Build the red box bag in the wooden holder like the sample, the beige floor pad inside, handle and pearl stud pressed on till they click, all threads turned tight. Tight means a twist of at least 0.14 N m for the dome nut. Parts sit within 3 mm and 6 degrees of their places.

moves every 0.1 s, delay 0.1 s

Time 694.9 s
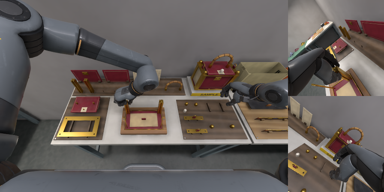C554 R600616333500600501499499600033t517522623i526571625m506571624r487540566e624522237 L477625333498600501600503497019t516473623i525437625m506438624r487458557e435528315 E500555

L499477500500501500500t501510500i501488500m500488500r500501505
L494465503500504500500t500507500r500501505e488475491
L486459508500509500500t500504500r500501506e480469486
L471472518500520499500r500501505e468473481
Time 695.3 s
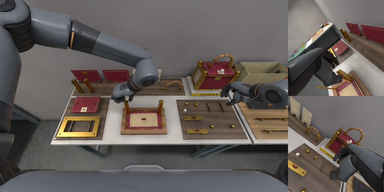C554 R600616333500600501499499600033t517522623i526571625m506571624r487540566e624522237 L476616333498600501600502494037t517481623i526427625m506427624r487459561e432522313 E500555

L457491527500529499500
L450502532500534500500r500500502
L449504533500535500500
L449504533500535500500
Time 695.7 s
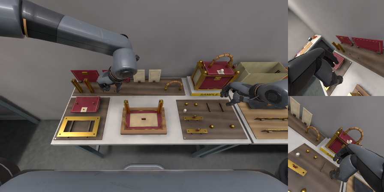C554 R600616333500600501499499600033t517522623i526571625m506571624r487540566e624522238 L460609344499600501590501457040t517482623i526425625m506425624r487460566e415513304 E500555

L449504532500535500500
L449504532500535500500e460504462
L449505533500534500500
L452505532500533500500
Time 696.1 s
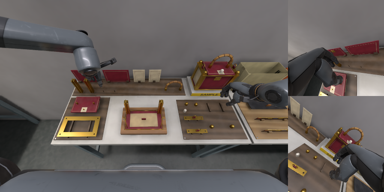C554 R600616333500600501499499600033t517522623i526571625m506571624r487540566e624522238 L438611358500600500557500418040t517482623i526425625m506425624r487460566e396514288 E500555

L454505530500531500500
L460509527500527500500
L466515523501522499500e489522496
L478521515501514499500
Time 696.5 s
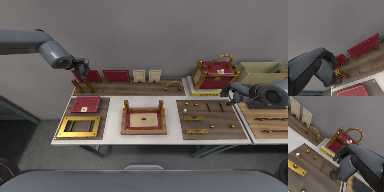C554 R600616333500600501499499600033t517522623i526571625m506571624r487540566e624522238 L419614370499600498514499401040t517482623i526425625m506425624r487460566e387519279 E500555

L489522507501506500500
L498515502
L500506500
hold
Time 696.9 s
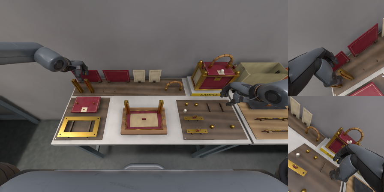C554 R600617333500600501499499600033t517522623i526571625m506571624r487540566e624522237 L413622373499600499501499400040t517482623i526425625m506425624r487460566e386525281 E500555

L500500500
L500501500t500498500i500502500m500501500
L500507501501500499500t500495500i499506500m500505500
L501514501
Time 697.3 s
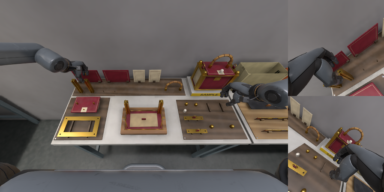C554 R600617333500600501499499600033t517522623i526571625m506571624r487540566e624522238 L413622374499600499501499400040t517481623i526425625m506425624r487460566e386526281 E500555

L501517500t500496500i499506500m500505500
L500517500t500496500i499506500m500505500
L500512500i499506500m500505500
Lt500496500i499506500m500505500
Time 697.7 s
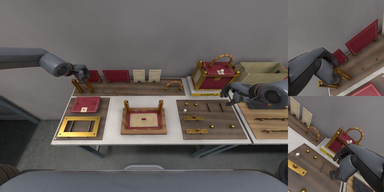C554 R600617333500600501499499600033t517522623i526571625m506571624r487540566e624522238 L413629374500600500501500400027t517476623i525433625m506432624r487460566e387528284 E500555

Lt500496500i499506500m500505500
Lt500496500i499506500m500505500
Lt500501500i500502499m500505500
Lt500499500i500503499m500501500
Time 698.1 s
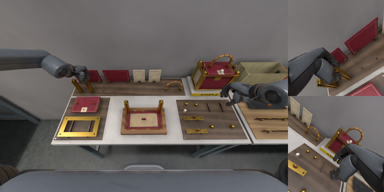C554 R600617333500600501499499600033t517522623i526571625m506571624r487540566e624522238 L413630374500600500501500400018t517473624i525439625m506438625r487460566e387529284 E500555

Lt501491498i500505498m500502499
Lt502483496i499508498m500504498r500500497
Lt502478493i499511496m500507496
Li499512496m500508496r500500497
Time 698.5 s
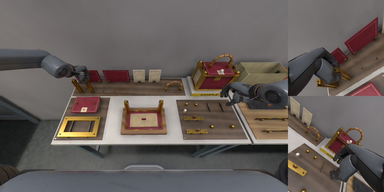C554 R600617333500600501499499600033t517522623i526571625m506571624r487540566e624522238 L413630374500600500501500400016t516472624i525440625m506440624r487460566e387529284 E500555

Li499513496r500500497
Lt503481494r500500497
L500498500r500500497
L500495500
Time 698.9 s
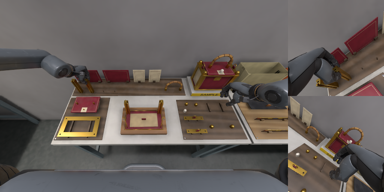C554 R600617333500600501499499600033t517522623i526571625m506571624r487540566e624522238 L413630374500600500501500400014t516471623i525440625m506440624r487460561e387529284 E500555

L500488500r500499497
L500480499
L503469496500495500500
L507461492500490500500r500499499
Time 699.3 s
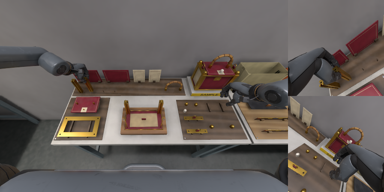C554 R600617333500600501499499600033t517522623i526571625m506571624r487540566e624522237 L413625374500600500501500400014t516471623i525440625m506440624r487459558e386527282 E500555

L515465486499481500500
L521476479499472500500
L523483477500467500500
L523484477500466501500
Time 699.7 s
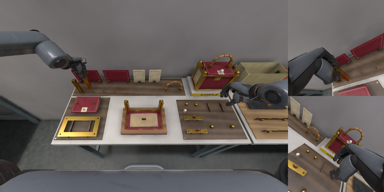C554 R600617333500600501499499600033t517522623i526571625m506571624r487540566e624522238 L419612368500600500528500404014t516471623i525440625m506440624r487458557e386520278 E500555

L523485476499466501500
L524486475499466501500
L525486475499466500500
L525486475499466500500
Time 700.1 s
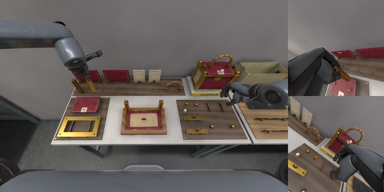C554 R600617333500600501499499600033t517522623i526571625m506571624r487540566e624522238 L429605358500600501571501429014t516471623i525440625m506440624r487458557e391516283 E500555

L525486476499466500500
L525487476499466500500e525493522
L524487476499466500500e526492520
L524486475499465500500t504480494i499513495m500508497r500499499e523495517
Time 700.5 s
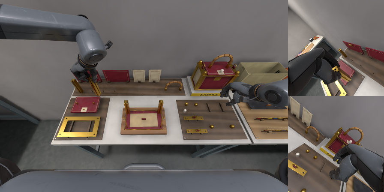C554 R600617333500600501499499600033t517522623i526571625m506571624r487540566e624522238 L439599348500600501596500472014t516471623i525440625m506440624r487458557e400513292 E500555

L525486475499465500500e520500516
L525486476499466500500e517500513
L524487476499466500500
L524487475499466500500
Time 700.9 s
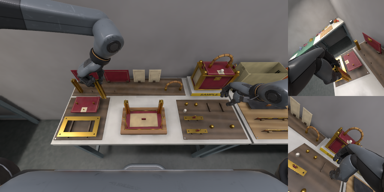C554 R600616333500600501499499600033t517522623i526571625m506571624r487540566e624522237 L450593337500600501598500522014t516471623i525441625m506440624r486457556e408511298 E500555

L524487475499466500500
L524486475499466500500
L525486476499466499500
L524487476500466499500e499497498
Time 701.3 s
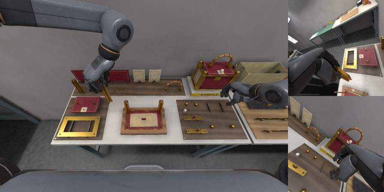C554 R600616333500600501499499600033t517522623i526571625m506571624r487540566e624522237 L460587327499600501575500566014t517471623i525441625m506440624r486457556e411512300 E500555

L524487476500465499500e497496496
L524486475499465499500e495496494
L523488476499467499500
L521492479499470500500
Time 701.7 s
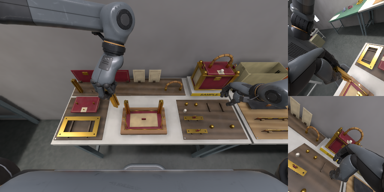C554 R600616333500600501499499600033t517522623i526571625m506571624r487540566e624522237 L470581317499600501535499594014t517471623i525441625m506440624r486457556e410510299 E500555

L516503484499477500500e492506498
L510516490499486499500
L505522495500493499500
L502521499500497499500
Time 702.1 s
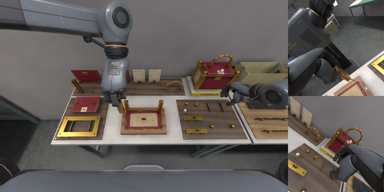C554 R600616333500600501499499600033t517522623i526571625m506571624r487540566e624522238 L477582310499600501502499600014t517471623i525441625m506440624r486457556e407512298 E500555

L501513500
hold
hold
L500500499
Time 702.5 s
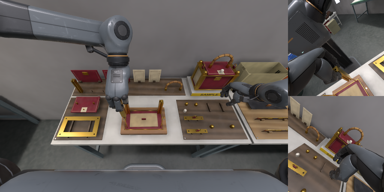C554 R600616333500600501499499600033t517522623i526571625m506571624r487540566e624522237 L477588309500600501499499600014t517471623i525441625m506440624r486457556e407515299 E500555

hold
L500502500499500502500
L501504501498501503500
L501506501498501503500
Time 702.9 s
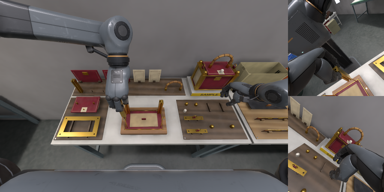C554 R600616333500600501499499600033t517522623i526571625m506571624r487540566e624522237 L477588309499600500499500600014t517471623i525441625m506440624r486457556e408515300 E500555

L501507500
L500508499499500501500
L499508500
L499505500
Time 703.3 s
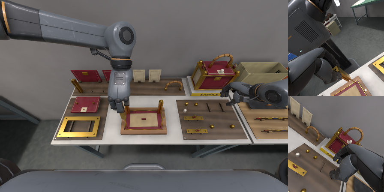C554 R600616333500600501499499600033t517522623i526571625m506571624r487540566e624522237 L478591309496600498500502600014t517471623i525441625m506440624r486457556e410516302 E500555

hold
hold
L501508500
L501518500500500499500
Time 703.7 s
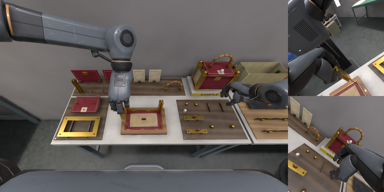C554 R600616333500600501499499600033t517522623i526571625m506571624r487540566e624522237 L477593309495600498500502600014t517471623i525441625m506440624r486457556e410517302 E500555

L500528500501500499500
L500534501
L500537500501500499500
L500538500e505515508
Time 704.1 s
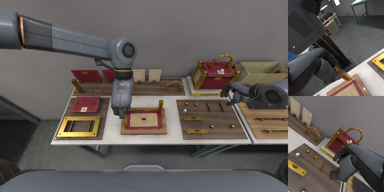C554 R600616333500600501499499600033t517522623i526571625m506571624r487540566e624522237 L478604310496600499500501600014t517471623i525441625m506440624r486457556e411522305 E500555

L500535500501500499500e508514508
L500531500
L500522499501500499500
L500514500
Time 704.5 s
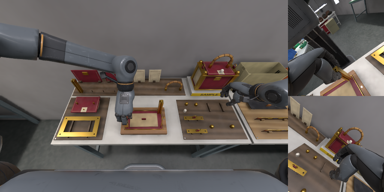C554 R600616333500600501499499600033t517522623i526571625m506571624r487540566e624522237 L478619310497600499500501600014t517471623i525441625m506440624r486457556e414528308 E500555

L500509500
L500508499
L500505499499500501500
L499502499499500502500
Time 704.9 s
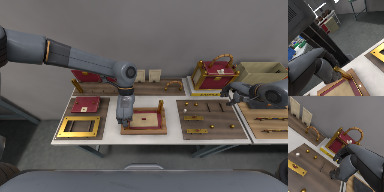C554 R600616333500600501499499600033t517522623i526571625m506571624r487540566e624522238 L478625310498600500500500600014t517471623i525441625m506440624r486457556e415531309 E500555

L499500500499500502500
L500500500
hold
hold
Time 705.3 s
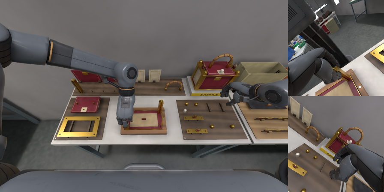C554 R600616333500600501499499600033t517522623i526571625m506571624r487540566e624522237 L478625310496600498500502600014t517471623i525441625m506440624r486457556e416532310 E500555

Lt503485496i499510497m500505498
L500500500500499500500t501495499i500503499m500502499
Lt500501500i500499500m500499500
L500500500500501500500t500501500i500499500
L500500500500501500500t500501500i500498500m500498500
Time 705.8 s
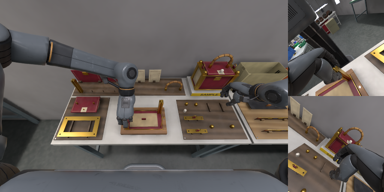C554 R600616333500600501499499600033t517522623i526571625m506571624r487540566e624522237 L478625310496600498500502600017t517473624i525440625m506440624r486457556e416532310 E500555

L500498500500499500500t500502500i500498500m500497500
L500490499500499500500t500505500i501493500m500494500r500501502
L499480500500501500500t500510499i501487499m500489500r500501505
L496467503500503500500t500508500m500489500r500501505
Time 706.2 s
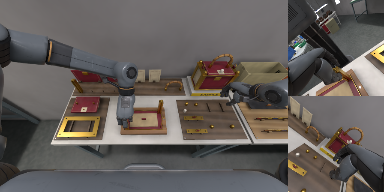C554 R600616333500600501499499600033t517522623i526571625m506571624r487540566e624522237 L478624309496600498500502600023t517475624i525436625m506436624r486457557e415531309 E500555

L491460506500505500500t500503500r500501505
L477471517500512500500r500501505
L464487527500519499500r500501504
L456498533500523499500r500501503e493494494
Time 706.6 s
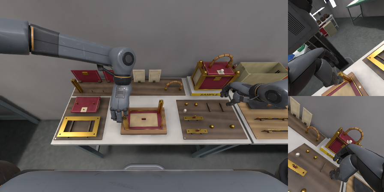C554 R600616333500600501499499600033t517522623i526571625m506571624r487540566e623522238 L473610313496600499509501600040t517482624i526425624m506425624r487459563e411524306 E500555

L455502535500524500500e496494496
L455503535501524501500
L455503534501524501500
L455503534500525500500
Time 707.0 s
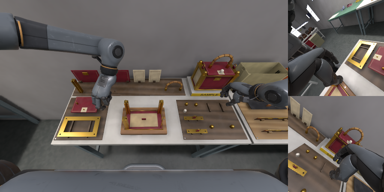C554 R600617333500600501499499600033t517522623i526571625m506571624r487540566e624522237 L454609327497600500542501591040t517481624i526425624m506425624r487460566e409522303 E500555

L454504535500525500500
L454504535500524500500
L454504534500524500500
L454504534501524500500e494497494
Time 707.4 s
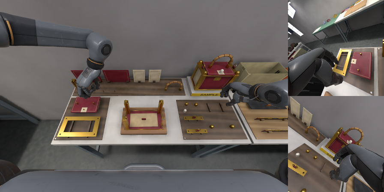C554 R600617333500600501499499600033t517522623i526571625m506571624r487540566e624522238 L435610342499600501571501570040t517481624i526425624m506425624r487460566e406522301 E500555

L454504534501524500500e495497495
L454503535500525500500
L454503535500525501500
L455504535500524501500
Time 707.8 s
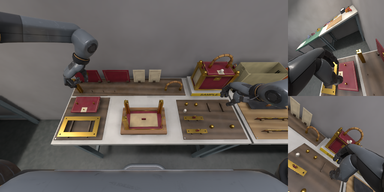C554 R600616333500600501499499600033t517522623i526571625m506571624r487540566e624522238 L416611357500600501591500541040t517481624i526425624m506425624r487460566e403521299 E500555

L456505533500523500500
L462512528500520500500
L471519521501516500500
L484522512501509500500
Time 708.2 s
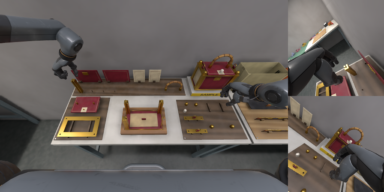C554 R600617333500600501499499600033t517522623i526571625m506571624r487540566e624522238 L398614370500600499600500510040t517481624i526425624m506425624r487460566e400524298 E500555

L494520505
L499513502501501501500
hold
hold
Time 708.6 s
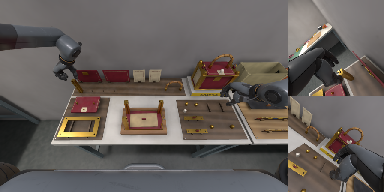C554 R600617333500600501499499600033t517522623i526571625m506571624r487540566e624522237 L394622373500600500600500502040t517481624i526425624m506425624r487460566e400528299 E500555

L499500499500500500500
L499501499t500497500i500502500m500502500
L500507500t500495500i500504500m500505500
L500514501499501501500t500495500i500504500
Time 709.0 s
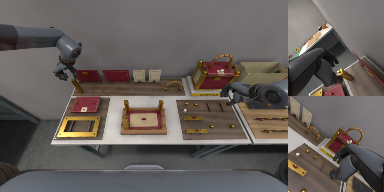C554 R600617333500600501499499600033t517522623i526571625m506571624r487540566e624522238 L394622373500600500600500502039t517481624i526425624m506425624r487460566e400528299 E500555

L500517501t500496500i500504500m500504500
L500516500500501500500t500496500i500504500m500504500
L500509500t500496500i500504500m500504500
L500503499t500496500i500504500m500504500
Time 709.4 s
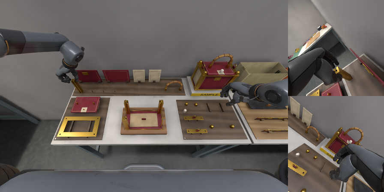C554 R600617333500600501499499600033t517522623i526571625m506571624r487540566e624522237 L394628373499600499600501500028t517475624i526430624m506431624r487460566e402532301 E500555

Lt500496500i500504500m500504500
Lt500496500i500504500m500504500
Lt500496500i500504500m500505500
Lt500500499i500505500m500502500
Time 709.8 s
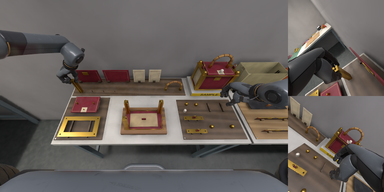C554 R600617333500600501499499600033t517522623i526571625m506571624r487540566e624522238 L394629373499600500600501500019t517471624i525435625m506436624r487460566e402532301 E500555

Lt500496499i500501500
Lt501488497i500503499m500504498r500500498
Lt502480495i500506498m500507497r500500497
Lt502480493i499509497m500509496
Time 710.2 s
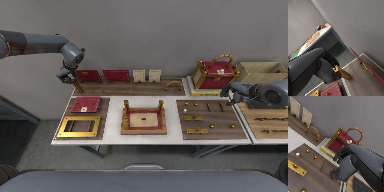C554 R600617333500600501499499600033t517522623i526571625m506571624r487540566e624522238 L394629373499600500600501500017t517470624i525437625m506437625r487460566e402532301 E500555

Lt502481494i499510497m500510496r500500497
Lr500500497
L500498500
L500495500r500500497
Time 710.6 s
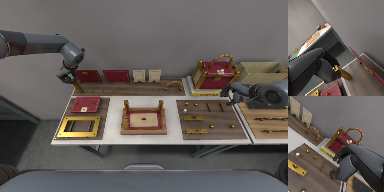C554 R600617333500600501499499600033t517522623i526571625m506571624r487540566e624522238 L394629373499600500600501500015t517468623i525437625m506437625r487460562e402532301 E500555

L500486500
L501476499
L508463496500503500500r500499498
L518456491500507500500e494470484
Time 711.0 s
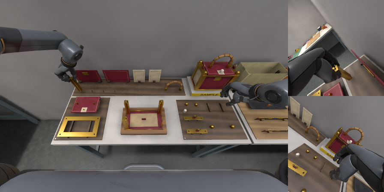C554 R600617333500600501499499600033t517522623i526571625m506571624r487540566e624522237 L394624373499600500600501500015t517468623i525437625m506437624r487460559e401529299 E500555

L532459484500512500500
L543467478500515500500r500499499
L547471477500517500500
L548472477499518499500
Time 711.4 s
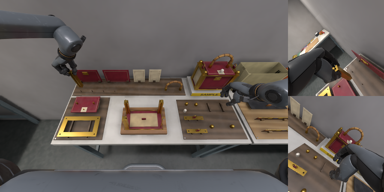C554 R600616333500600501499499600033t517522623i526571625m506571624r487540566e624522237 L406607367499600501599501484015t517468623i525437625m506437625r487459557e398517292 E500555

L549474476499518499500
L550476475499518500500
L552479475500519500500e505485494
L552482475500519500500e508485497
